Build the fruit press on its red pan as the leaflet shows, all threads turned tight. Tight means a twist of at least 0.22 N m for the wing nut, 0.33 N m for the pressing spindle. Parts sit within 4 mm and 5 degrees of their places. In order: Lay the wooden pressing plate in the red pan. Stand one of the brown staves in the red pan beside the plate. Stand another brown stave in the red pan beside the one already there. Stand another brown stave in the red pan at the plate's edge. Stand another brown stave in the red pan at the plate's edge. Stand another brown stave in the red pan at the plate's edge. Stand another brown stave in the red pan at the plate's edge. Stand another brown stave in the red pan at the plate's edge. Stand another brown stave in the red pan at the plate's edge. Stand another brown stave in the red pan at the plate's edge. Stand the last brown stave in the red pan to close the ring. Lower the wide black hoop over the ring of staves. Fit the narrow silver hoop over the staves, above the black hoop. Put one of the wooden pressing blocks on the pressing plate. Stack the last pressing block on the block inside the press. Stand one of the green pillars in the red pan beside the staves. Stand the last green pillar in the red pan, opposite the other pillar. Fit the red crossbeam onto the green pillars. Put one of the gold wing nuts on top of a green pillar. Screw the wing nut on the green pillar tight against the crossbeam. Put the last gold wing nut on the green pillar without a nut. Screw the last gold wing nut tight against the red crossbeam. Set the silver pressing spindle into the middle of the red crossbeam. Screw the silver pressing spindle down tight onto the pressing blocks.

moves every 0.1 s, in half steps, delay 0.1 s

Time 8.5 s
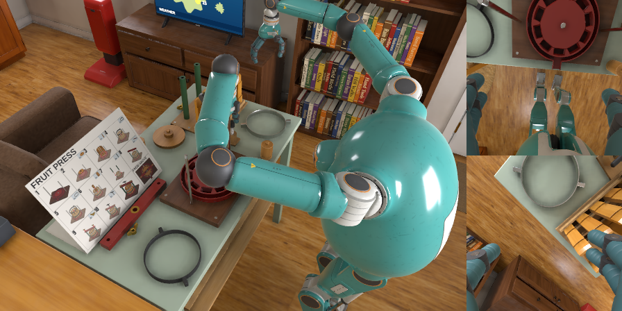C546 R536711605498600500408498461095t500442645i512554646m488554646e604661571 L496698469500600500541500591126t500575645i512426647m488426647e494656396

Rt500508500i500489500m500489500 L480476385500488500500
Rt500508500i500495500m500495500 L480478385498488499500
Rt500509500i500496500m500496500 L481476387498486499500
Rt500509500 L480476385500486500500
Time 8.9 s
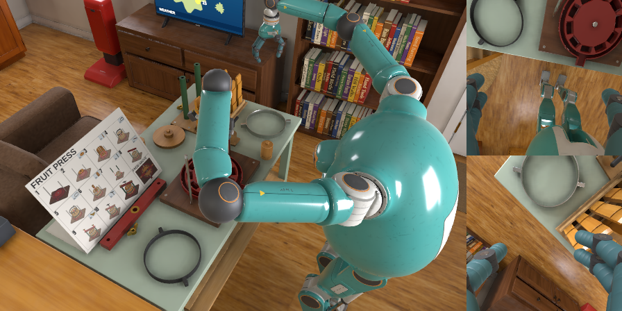C546 R536711605498600500408498461074t500450646i512541647m488541647e604660571 L492693444500600500532500595126t500575645i512426647m488426647e499655372

Rt500501500i500496500m500496500 L481478387500488500500
Rt500510499i500489499m500489499 L482484391498488500500
Rt500503500i500498500m500498500 L485496415498490499500
Rt500514498i500493499m500493499 L490506443500494498500
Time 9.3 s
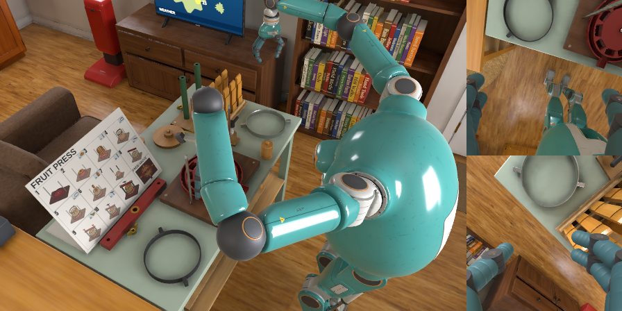C546 R536711605498600500408498461061t500457645i512536646m488536646e604660571 L488688419500600500522500598126t500575645i512426647m488426647e510655352

Rt500499500i500505500m500505500 L493506473500496500500
hold
Ri500506501m500506501 L500500500
L500500500
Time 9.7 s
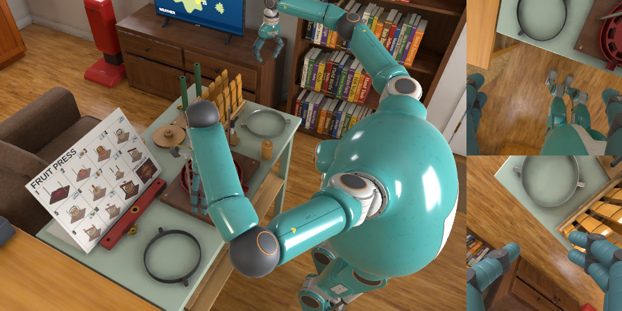C546 R536711605498600500408498461056t500462645i512536646m488536646e604661571 L487689411501600501519499598126t500575645i512426647m488426647e514655346

B500500501
B503497509
B508492525
B513487542
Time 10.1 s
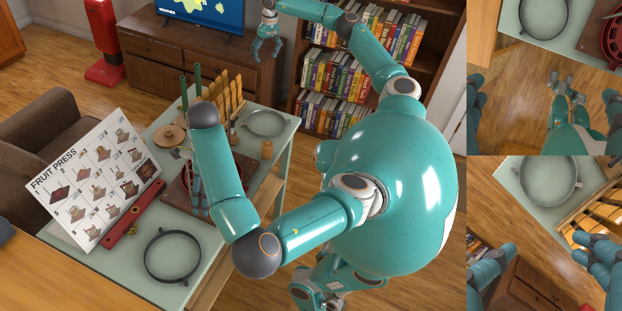C546 R534710604498600500408498460061t500460645i512539647m488539647e602660571 L487689410500600500518500598126t500575645i512426647m488426647e515655346

B517484555
B520481562
B521481564
B520482562
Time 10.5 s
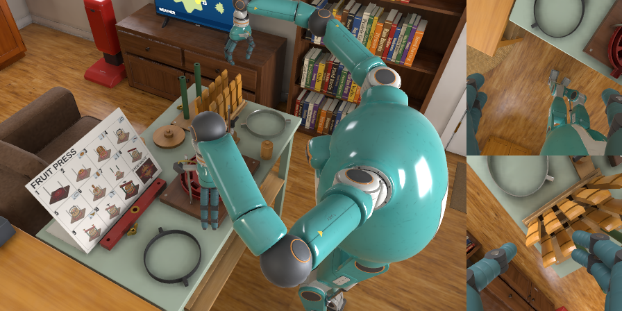C546 R503711599498600499417498445061t500460645i512539647m488539647e580661578 L492689399500600500500500600126t500575645i512426647m488426647e528655341

B517484553
B513488541
B507493524
B502497510
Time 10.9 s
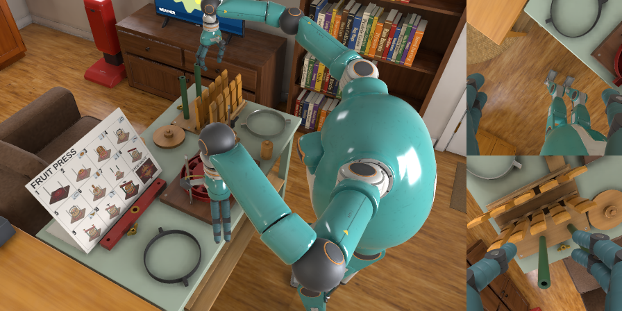C546 R478711591498600499426498433061t500460645i512539647m488539647e555660581 L496689392500600500485500599126t500575645i512426647m488426647e543655339

B502495513
B505489528
B509482546
B511477558
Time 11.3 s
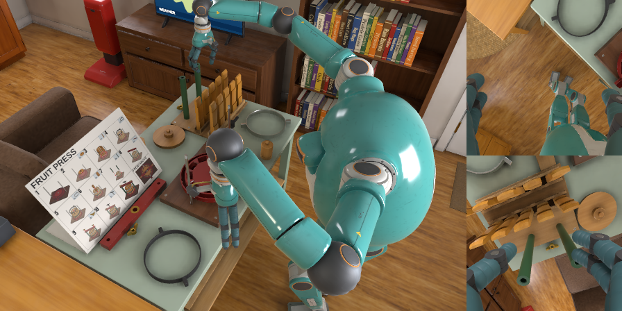C546 R469710585498600499430498428061t500460645i512539647m488539647e547660581 L501689388500600501479499598126t500575645i512426647m488426647e548655339

B513475564
B513475566
B512477562
B510480552
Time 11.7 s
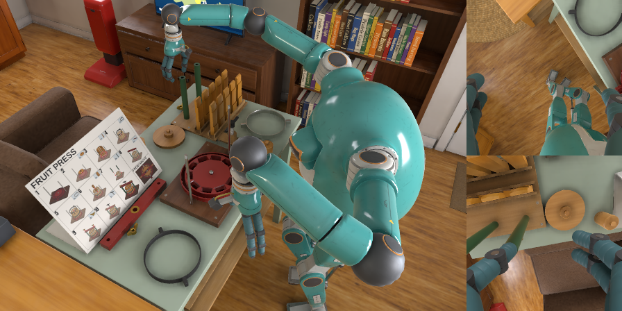C546 R444711569498600498446498416061t500460645i512539647m488539647e522660580 L513689381500600501460500592126t500575645i512426647m488426647e569655342

B508485538
B504492522
hold
hold
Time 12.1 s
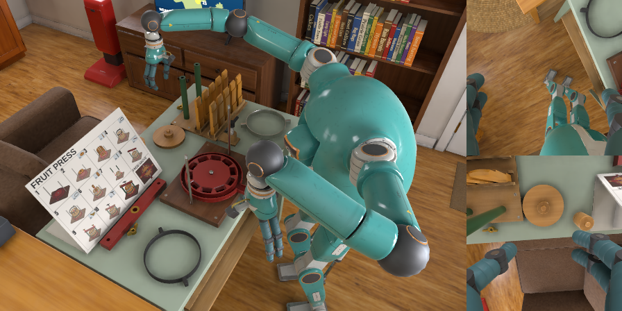C546 R432711559499600498454498411061t500460645i512539647m488539647e506660576 L519689379500600500451500587126t500575645i512426647m488426647e582655346

hold
hold
hold
hold
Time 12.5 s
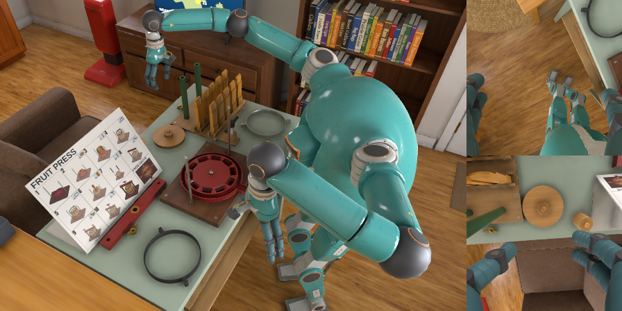C546 R433711559499600498454498411061t500460645i512539647m488539647e507660576 L519689379500600501451500587126t500575645i512426647m488426647e582655346

hold
R501528498
R500560500
R501590503
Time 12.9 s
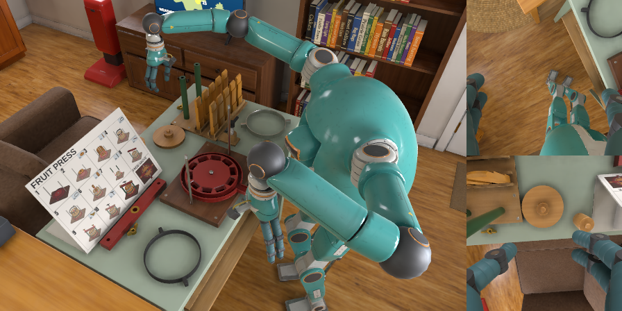C546 R433715559499600498454498411061t500460645i512539647m488539647e507661577 L519689379500600501451500587126t500575645i512426647m488426647e582655346

R501606503
R502618501
R503616499
R503616499
